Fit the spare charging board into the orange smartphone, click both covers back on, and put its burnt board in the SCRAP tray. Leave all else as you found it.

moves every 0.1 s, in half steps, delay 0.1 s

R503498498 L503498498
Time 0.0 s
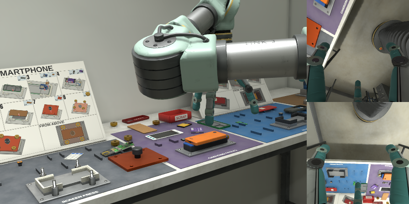C512 R621546506500600500400500493142t500418647i571541647m429541647e687496483 L536553458500600500600500507142t500582647i571459647m429459647e504518400

B501500503
B505500510
B511500521
L500498500 B518500532
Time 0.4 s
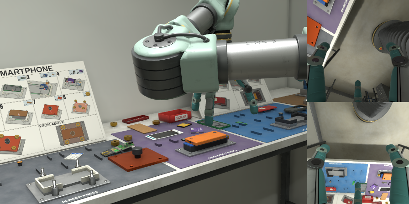C512 R618546507500600500400500490142t500418647i571541647m429541647e684496486 L534553456500600500600500510142t500582647i571459647m429459647e503518399

B524500542
B529501551
R502498499 B533501560
B537502569
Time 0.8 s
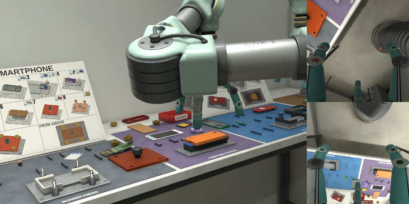C512 R600546513500600500403500477142t500418647i571541647m429541647e668496500 L523553451500600500597500523142t500582647i571459647m429459647e501518390

B540502575
B543503580
B545503584
B547503587
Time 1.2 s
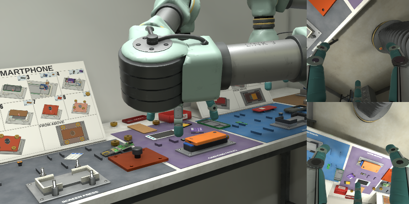C512 R570546515500600500410500456142t500418647i571541647m429541647e639496518 L508553439500600500590500543142t500582647i571459647m429459647e499518374

B548503588
B548503588
B546503587
B544502583
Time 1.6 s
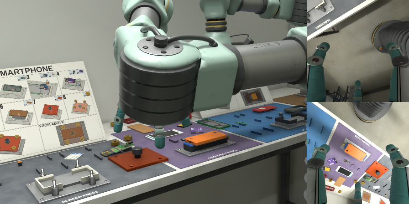C512 R536546511500600500423500436142t500418647i571541647m429541647e603496530 L495553422500600500577500564142t500582647i571459647m429459647e502518356

B542502578
B539502572
B536502566
B531501558
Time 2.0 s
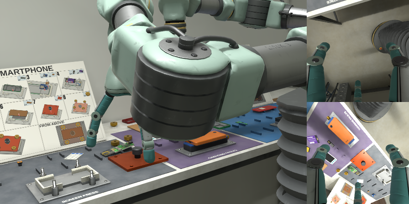C512 R509546501500600500438500422142t500418647i571541647m429541647e571496534 L487553405500600500562500578142t500582647i571459647m429459647e508518343

B526500549
B520500538
B515500528
B510500517
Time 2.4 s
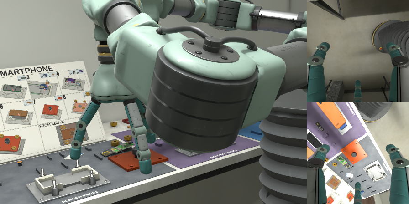C512 R495546493500600500447500415142t500418647i571541647m429541647e554496533 L484553396500600500553500585142t500582647i571459647m429459647e512518336

hold
hold
hold
hold
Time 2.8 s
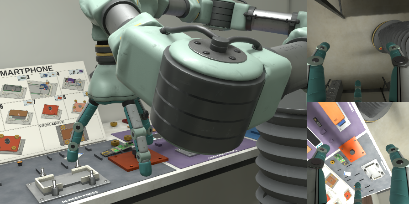C512 R494546492500600500448500415142t500418647i571541647m429541647e552496533 L484553395500600500552500585142t500582647i571459647m429459647e512518335

hold
hold
Lt500496500i496502500m504502500
Lt500497499i485508504m515508504
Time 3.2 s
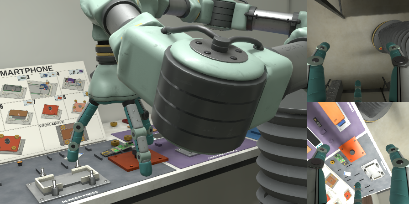C512 R494546492500600500448500414142t500418647i571541647m429541647e551496533 L484553395500600500552500585142t500581647i570460647m430460647e512518335

Lt500496500i477514506m523514506
Lt500495500i477514504m523514504
Lt500493501i479512502m521512502
Lt500493500i485508499m515508499
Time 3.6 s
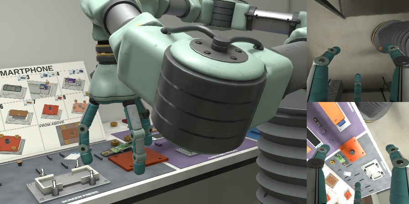C512 R494546492500600500448500415142t500418647i571541647m429541647e551496533 L484553395500600500552500585101t500574647i544475652m456475652e512518335

Lt500493500i489506498m511506498
Li492505497m508505497
Li493504497m507504497
Li494504497m506504497
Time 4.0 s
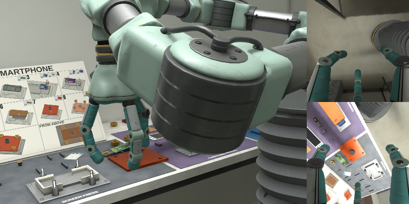C512 R494546492500600500448500415142t500418647i571541647m429541647e551496533 L484553395500600500552500585078t500567647i532482649m468482649e512518335

hold
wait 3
L506494501
hold
hold
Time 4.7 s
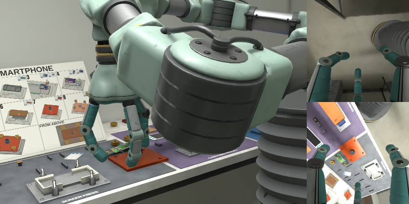C512 R494546492500600500448500415142t500418647i571541647m429541647e551496533 L484553395500600500552500585072t500567647i528484647m472484647e512518335

L506496501
hold
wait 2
R517502515500494500500 L511500519500496500500
R536506531500486500500 L521502541500490500500
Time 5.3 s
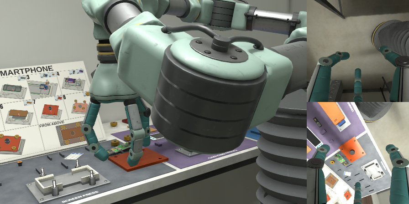C512 R494546492500600500448500415142t500418647i571541647m429541647e552496533 L485553395500600500552500585072t500567647i528484647m472484647e512518335

R561514557500474500500 L537506574500480500500e455516548
R583520579500466500500 L550510604500474500500e440514568
R599526595500458500500 L559512625500468500500e429506590
R609528602500454500500 L564514636500466500500e422506609
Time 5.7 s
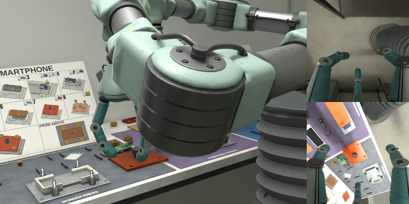C512 R502548500500600500459500409142t500418647i571541647m429541647e559498546 L489554405500600500543500590072t500567647i528484647m472484647e504520344

R611530605500452500500 L566514639500464500500e422502626
R613530604500452500500 L569514639500462500500e424508637
R613530604499452498500 L569514639500462500500e431506650
R613530604499452498500 L570514641500462500500e439510661
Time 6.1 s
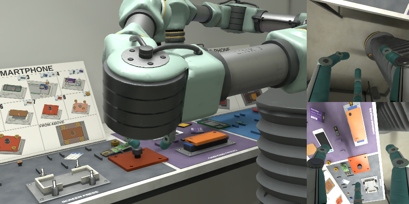C512 R518553516499600500483500401142t500418647i571541647m429541647e575501563 L499557427500600500526500597072t500567647i528484647m472484647e492521364

R614530606499450498500 L569514642500462500500e449504666
R614530606500450500500 L569514642501462502500e463502671
R614532606500450500500 L567516640501462502500e475504668
R614530606500452500500 L567516640501462502500e488510673
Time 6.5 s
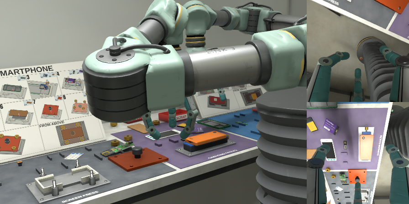C512 R535558533500600500509500400142t500418647i571541647m429541647e595503576 L509559448500600499507501600072t500567647i528484647m472484647e485521389

R613530604500452500500 L567516640500462500500e498506666
R610530604502452499500 L567516640502462499500e510508663
R608528601502454499500 L567516640502462499500e521502658
R601528593502456499500 L567516640503462501500e531502654
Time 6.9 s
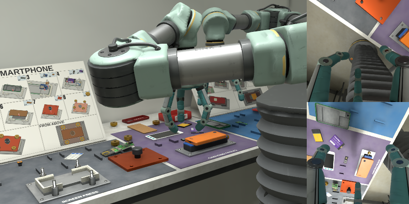C512 R552563549500600500534500406142t500418647i571541647m429541647e617504583 L519562470500600499487501599072t500567647i528484647m472484647e486522415

R584522576500464500500 L566516639501462502500e541506651
R563516556500472500500 L566516639501462502500e550508647
R538508534500482500500 L565516637501462502500e557502640
L564518636503462501500e562498629
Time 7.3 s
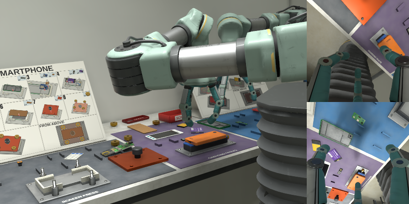C512 R565567561500600499551500414142t500418647i571541647m429541647e632506584 L529565492500600499467501595072t500567647i528484647m472484647e493523438

L558526627503464501500e566508617
L553536612503466501500e564514599
L539546578e549522568
L523548545503486501500e530524537
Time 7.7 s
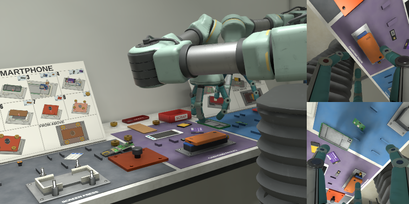C512 R566568563500600499554500416142t500418647i571541647m429541647e633507584 L538569511500600499450500587072t500567647i528484647m472484647e502524454

L511536516
L504520502502496499500
hold
hold
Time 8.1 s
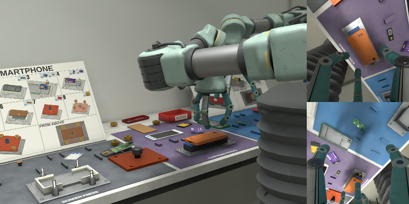C512 R566568562500600500554500416142t500418647i571541647m429541647e633506584 L540575515500600500446500584072t500567647i528484647m472484647e504526456

L501498497500500500500
hold
L501498497
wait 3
R502496496
R501494494 L499498496
L498498494
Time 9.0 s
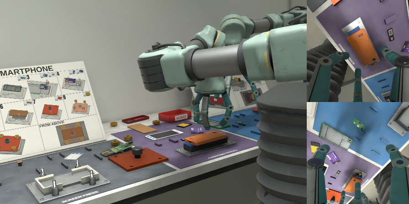C512 R566568562500600499554500416142t500418647i571541647m429541647e633506585 L540575515500600500446500584072t500567647i528484647m472484647e504526456

R501494494
hold
hold
hold
L501516497500502500500
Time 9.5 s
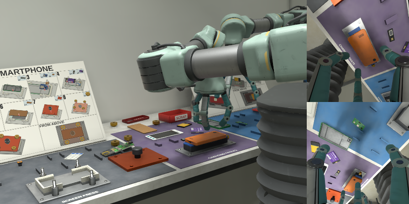C512 R566567562500600499554500416142t500418647i571541647m429541647e633506584 L539575515500600500446500584072t500567647i528484647m472484647e504526455

L501536497
L501552497
L499558498
L501550497
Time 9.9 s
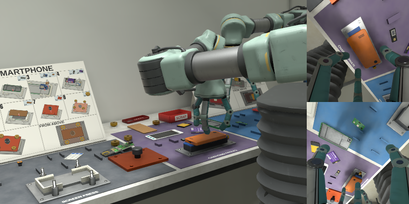C512 R566567562500600499554500416142t500418647i571541647m429541647e633506584 L539581515500600500447500585072t500567647i528484647m472484647e504530455

L501542497
L501524497
L501512497
hold
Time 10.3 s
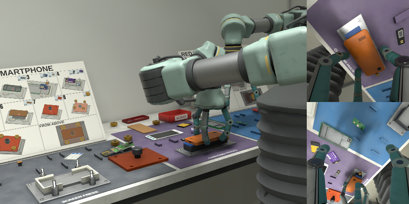C512 R566567562500600499554500416142t500418647i571541647m429541647e633506584 L539587515500600500447500585072t500567647i528484647m472484647e504534454

hold
hold
L501498497500502500500t500488500i495503500m505503500
Lt500465500
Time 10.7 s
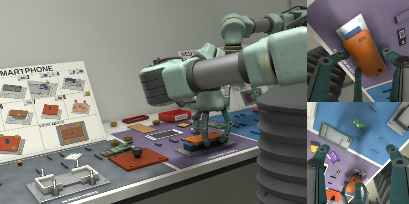C512 R566567562500600499554500416142t500418647i571541647m429541647e633506584 L539587515500600500447500585068t500564647i527485647m473485647e504534454

hold
L504498495500500500500t500467497
Lt500463493i497504499m503503499
Lt500462491i496507497m504507497
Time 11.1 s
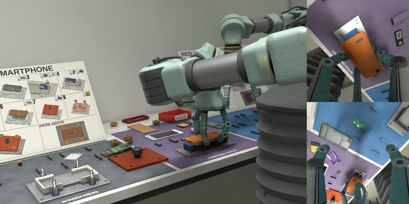C512 R566567562500600499554499416142t500418647i571541647m429541647e633506585 L538587516499600501447499585058t500551649i524482648m476483648e504534454

Lt500462491i495512496m505511496
Lt500462490i494516494m506515494
Li493520493m506519494
Li493523492m507522493
hold
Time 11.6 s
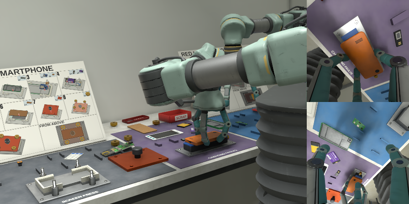C512 R566567562500600499554500416142t500418647i571541647m429541647e633506585 L538588516499600501447498585056t500551648i524484646m476484646e504534454

hold
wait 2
L504496495
L500496500i498502501m501502501
L498494504i497504501m501503501
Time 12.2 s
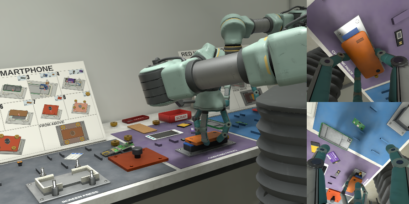C512 R566567562500600499554500416142t500418647i571541647m429541647e633506584 L538588516499600501447499585056t500552648i524485646m476485646e505534454

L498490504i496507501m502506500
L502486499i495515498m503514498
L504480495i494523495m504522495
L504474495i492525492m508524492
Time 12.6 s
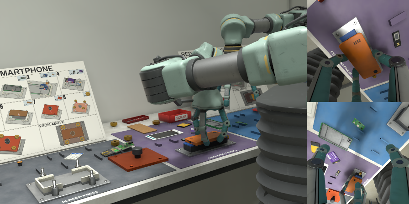C512 R566567562500600499554500416142t500418647i571541647m429541647e633506584 L538587517500600500447500585058t500546648i524479649m476479648e505533455

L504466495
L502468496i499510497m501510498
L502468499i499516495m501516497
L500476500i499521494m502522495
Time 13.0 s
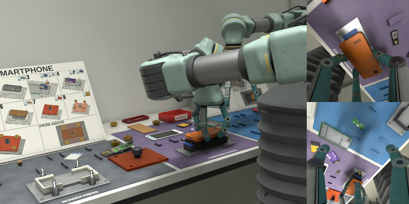C512 R566567562500600500554500416142t500418647i571541647m429541647e633506584 L538583517500600500447500585057t500545648i524477648m476477647e504530456

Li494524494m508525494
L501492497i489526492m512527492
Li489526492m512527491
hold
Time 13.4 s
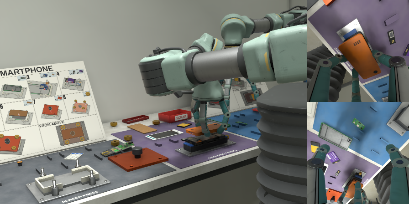C512 R566567562500600499554500416142t500418647i571541647m429541647e633506584 L538581517500600500447500585055t500546648i522479646m478479647e504529456

hold
Rt500505500i497498500m503498500
Rt500502499i488493503m512493503
Rt500503500i476486506m524486506
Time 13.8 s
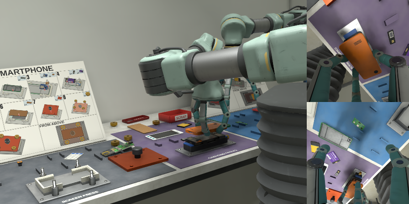C512 R566567562500600499554500416142t500421647i568539647m432539647e633506584 L538581517500600500447500585055t500547648i523480646m479480647e504528456

Rt500505500i476486504m524486504
Rt500506501i476486502m524486502
Rt500506500i477487499m523487499
Rt500508500i477487497m523487497
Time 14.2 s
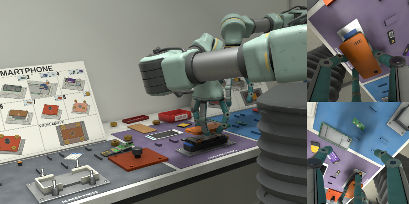C512 R566567562500600499554500416095t500427647i540523652m460523652e633506584 L538581517500600500447500585055t500547648i523480646m479480647e504528456

Rt500509499i482490495m518490495
Ri489493496m511493496
Rt500503500
hold
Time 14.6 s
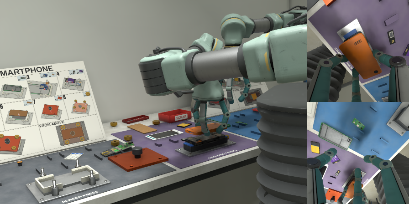C512 R566567562500600499554500416057t500436646i520511647m480511647e633506584 L538581517500600500447500585055t500547648i523480646m479480647e504528456

hold
R490498482 L492482491
R479502466 L478466486
R460504438 L452448472
R444508415 L427442461e460464450
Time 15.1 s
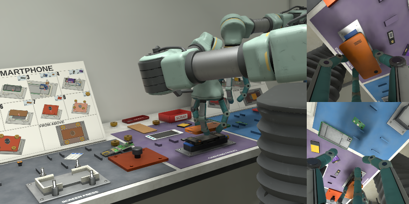C512 R565567560500600499554500416055t500437647i519510647m481510647e629506584 L536578516500600500447500585055t500547648i523480646m479480647e503526454

R431510397 L402450449
R425512387 L384464441
R423514381 L375478435
R423514381500502500500 L370486434
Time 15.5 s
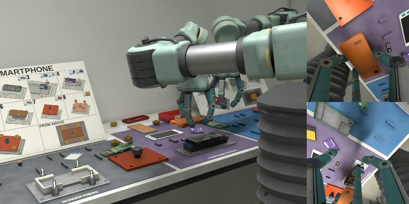C512 R554569545500600500554500416055t500437647i519510647m481510647e611507582 L522571509500600500447500585055t500547648i523480646m479480647e495521443

R423514381 L371490433
R422512379 L370492434
R422512379 L370492434
R423516381 L371492433e477492424
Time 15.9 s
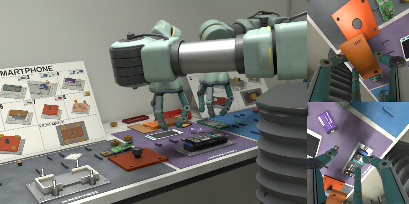C512 R542572528500600500553500415055t500437647i519510647m481510647e590510575 L502570500500600500447500585055t500547648i523480646m479480647e489518429

R431528392 L375492435
R441540407501500502500 L385492438
R460550435 L406492451
R477548463 L431494463
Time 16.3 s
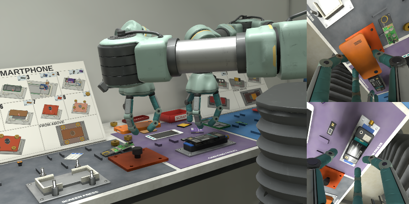C512 R531576511500600500553500415055t500437647i519510647m481510647e575514564 L483569490500600500447500585055t500547648i523480646m479480647e486516419

R491534484 L461494478
L480496489
hold
hold
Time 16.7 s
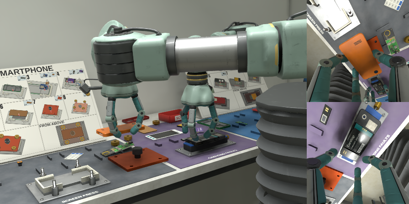C512 R529582508500600501553500415055t500437647i519510647m481510647e573517563 L476569487500600500447500585055t500547648i523480646m479480647e486515417

hold
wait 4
R503498501
R504498502 L506496501
hold
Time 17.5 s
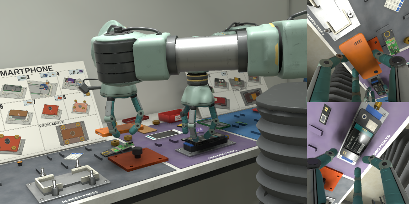C512 R529582508500600500553500415055t500437647i519510647m481510647e573517563 L475569486500600500447500585055t500547648i523480646m479480647e486515417

hold
hold
L503498501
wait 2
R502510499
R502522499
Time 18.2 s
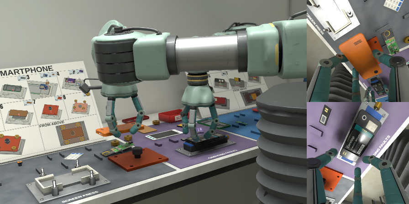C512 R530582509500600500553500415055t500437647i519510647m481510647e573517563 L476569487500600500447500585055t500547648i523480646m479480647e486515417

R502530499
R502528499
hold
hold
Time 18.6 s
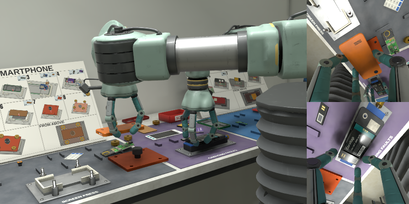C512 R529586509500600500553500415055t500437647i519510647m481510647e573520563 L476569487500600500447500585055t500547648i523480646m479480647e486515417

R502502499498500501500
hold
hold
hold
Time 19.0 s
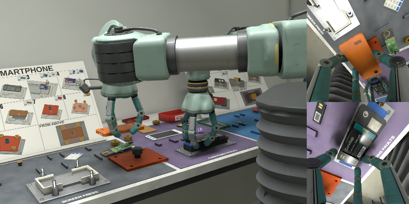C512 R529587508500600500553500415055t500437647i519510647m481510647e573521563 L476569487500600500447500585055t500547648i523480646m479480647e486515417

Rt500509500i495498500m505498500
Rt500510500i495497500m505497500
Rt500509500i494497500m505497500
Rt500502500i494496499m506497499
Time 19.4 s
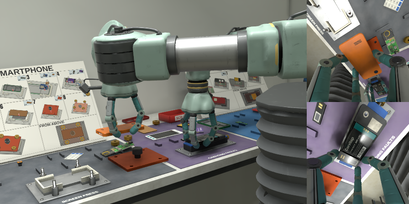C512 R529587509500600500553500415047t500442647i516510648m485508647e573521563 L476569487500600500447500585055t500547648i523480646m479480647e486515417

R503498498i493495499m506497500
Ri493495498m501500499
Ri493495498m500500499
Ri493495498
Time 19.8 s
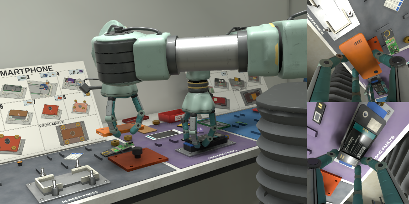C512 R530587508500600500553500415043t500440647i511508648m487508647e573521563 L476569487500600500447500585055t500547648i523480646m479480647e486515417

Ri493495499
Ri493494498
Rt500505500i496496497m502499499
R500498500500500500500t500510500i490492493m508495496
Rt500511500
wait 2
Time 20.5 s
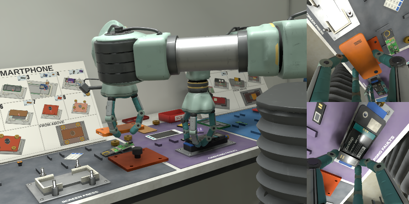C512 R530587509500600500553500415037t500442646i506507646m491507646e573521563 L476569487500600500447500585055t500547648i523480646m479480647e486515417

Rt500510500i493492495m506495497
Rt500511500i492491495m507495496
Rt500512500i490491494m508494495
Rt500513500i490490493m508493495
Rt500515500i489490492m509493494
Rt500516499i488489491m510492493
R502500499i487488490m511491492
Rt500517499i486487490m512490492
Rt500518499i485487489m513490491
R502498499t500519499i485486488m514489490
R502496499t500520498i484486487m515488489
Rt500521498i483485486m516488488
R502494499501500502500t500522498i482485485m517487487
Rt500523498i481484485m518487487
Rt500524498i480483484m519486486
Rt500525497i480483482m520485484
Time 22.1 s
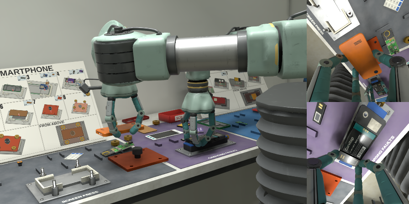C512 R530587509500600500553500415035t500443646i504507646m492507645e573521563 L476569487500600500447500585055t500547648i523480646m479480647e486515417

R502492499t500526497i479482481
Rt500527497m521484483
Rt500528496i478481479m522484481
Rt500529496i477481478m523483480
R502492499503500501500t500530496i476480478m524483480
Rt500531495i475479476m525482478
hold
R502490499t500532495i474478474m526481477
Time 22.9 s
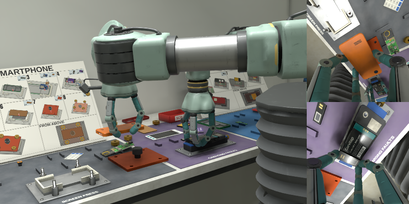C512 R529587509500600500553500415035t500443646i504507646m492507645e573520563 L476569487500600500447500585055t500547648i523480646m479480647e486515417

Rt500533495i473478473m527480476
Rt500534494i472477472m527480474
Rt500535493i472477470m528479473
R502488499
Rt500537493i471476468m530479471
Rt500538492i470476467m530478470
R502486499i469475466m531477469
Rt500539491i469475464m531477467
R503486498502500503500
R503488501t500540491i468475463m532478467
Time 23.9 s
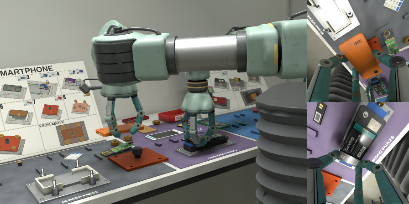C512 R529586508500600500553500415033t500445646i503507646m493507645e573520563 L476569487500600500447500585055t500547648i523480646m479480647e486515417

R504494499t500541490i468476463m532479467
Rt500542490i467476462m533479466
Rt500543489i467476461m534478465
Ri466476460
